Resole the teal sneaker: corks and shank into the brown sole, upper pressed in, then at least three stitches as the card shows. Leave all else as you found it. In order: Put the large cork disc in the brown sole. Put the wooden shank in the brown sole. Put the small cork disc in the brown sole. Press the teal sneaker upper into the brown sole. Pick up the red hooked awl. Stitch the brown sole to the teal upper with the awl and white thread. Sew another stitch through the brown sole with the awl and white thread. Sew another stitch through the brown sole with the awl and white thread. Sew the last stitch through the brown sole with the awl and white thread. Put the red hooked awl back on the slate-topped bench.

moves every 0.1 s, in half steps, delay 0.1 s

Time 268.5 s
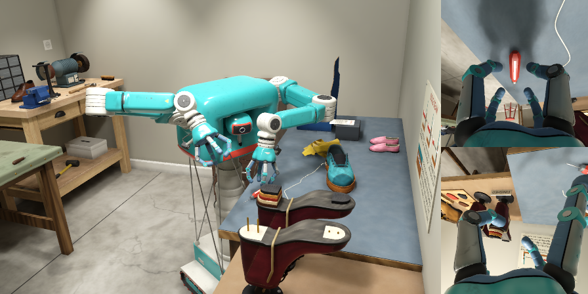C521 R490613514547577457587466535039t500473611i596500609m500526611r404500609e394569548 L525651556482596479598519505055t500534623i534500623m500466623r466500623e592603610

L505412528
L507422532
L507436527
L504458519
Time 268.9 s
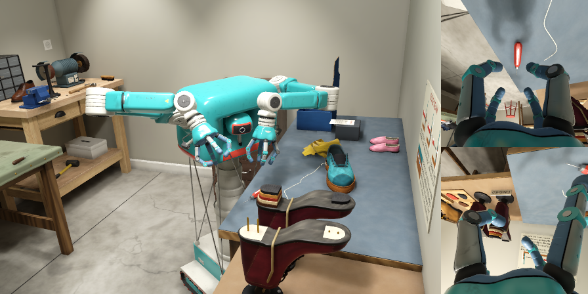C521 R490613514547577457587466535039t500473611i596500609m500526611r404500609e394569548 L526634561482596479598519505055t500534623i534500623m500466623r466500623e595593612

L501482509
hold
hold
L498498501
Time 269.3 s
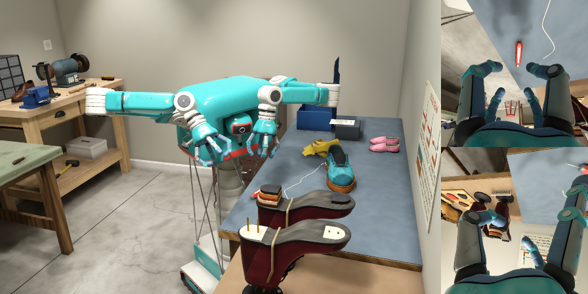C521 R490613514547577457587466535039t500473611i596500609m500526611r404500609e394569548 L527630563482596479598519505055t500534623i534500623m500466623r466500623e596590613

hold
hold
hold
hold
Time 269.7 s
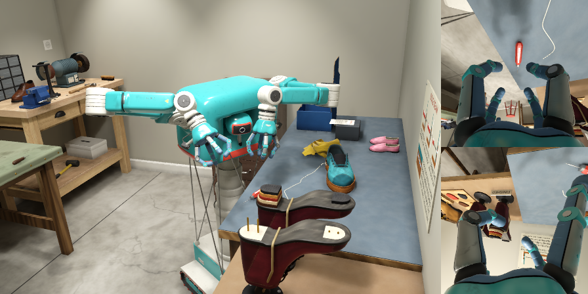C521 R490613514547577457587466535039t500473611i596500609m500526611r404500609e394569548 L527631563482596479598519505055t500534623i534500623m500466623r466500623e596590613

hold
hold
hold
hold
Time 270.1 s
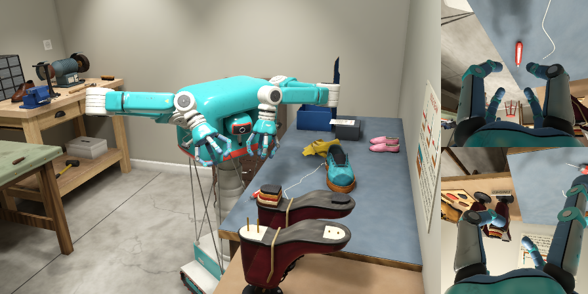C521 R490613514547577457587466535039t500473611i596500609m500526611r404500609e394569548 L527631563482596479598519505055t500534623i534500623m500466623r466500623e596590613

hold
hold
hold
hold
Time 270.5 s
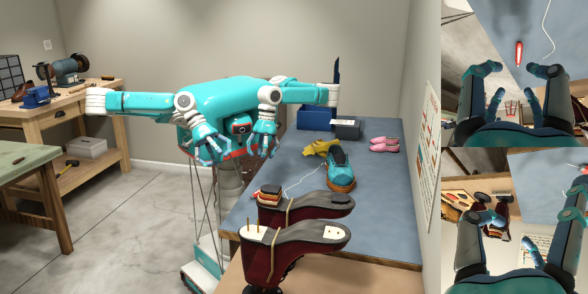C521 R490613514547577457587466535039t500473611i596500609m500526611r404500609e394569548 L527631563482596479598519505055t500534623i534500623m500466623r466500623e596590613

hold
hold
hold
hold
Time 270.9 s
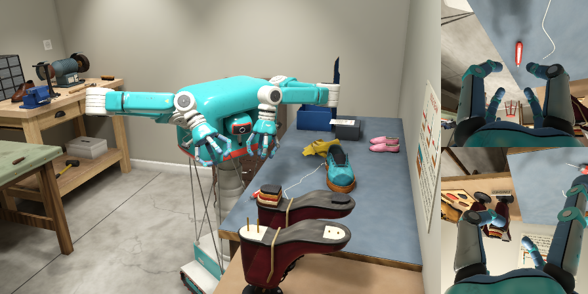C521 R490613514547577457587466535039t500473611i596500609m500526611r404500609e394569548 L527631563482596479598519505055t500534623i534500623m500466623r466500623e596590613

done
